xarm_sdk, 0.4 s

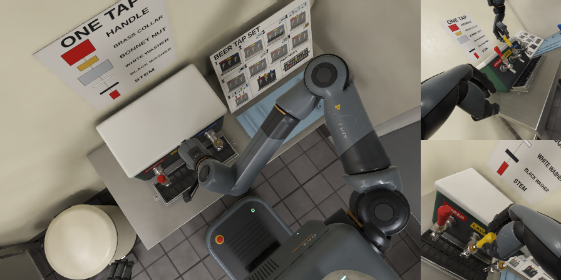R 466 -3 1077, 0 0 -100, 100 -8 0, 18, tips 17 28 123, 25 62 125, 6 62 124, -14 43 57. L 330 371 976, 37 -39 -84, -60 59 -54, 22, tips 17 -27 123, 25 -66 124, 6 -66 125, -14 -66 121. Base. Camera 316 44 2107, 15 -12 -98, -64 -76 0
right.set_servo_cartesian([466.1, -3.0, 1077.4, 179.8, -0.2, 85.4])
right.set_gripper_position(155)
right.move_thumb(16.9, 27.9, 123.0)
right.move_index(24.9, 61.9, 124.5)
right.move_middle(5.6, 62.0, 124.3)
right.move_ring(-13.5, 42.6, 56.6)
left.set_servo_cartesian([329.9, 371.1, 976.4, -147.6, -0.9, -134.8])
left.set_gripper_position(195)
left.move_thumb(16.5, -27.4, 123.2)
left.move_index(25.2, -65.9, 124.5)
left.move_middle(5.6, -65.8, 124.9)
left.move_ring(-14.3, -66.2, 121.0)
base.move(0.0, 0.0, 0.0)

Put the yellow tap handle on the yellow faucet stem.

right.set_servo_cartesian([466.7, -2.9, 1067.2, 179.8, -0.2, 85.4])
right.set_gripper_position(27)
right.move_thumb(17.0, 37.8, 121.0)
right.move_index(24.9, 57.2, 123.3)
right.move_middle(5.6, 57.9, 123.2)
right.move_ring(-13.4, 42.4, 56.8)
left.set_servo_cartesian([330.1, 371.0, 976.4, -147.6, -0.9, -134.8])
left.set_gripper_position(196)
left.move_thumb(16.8, -26.8, 122.9)
left.move_index(24.8, -66.0, 124.4)
left.move_middle(5.6, -65.6, 124.7)
left.move_ring(-14.0, -65.9, 121.0)
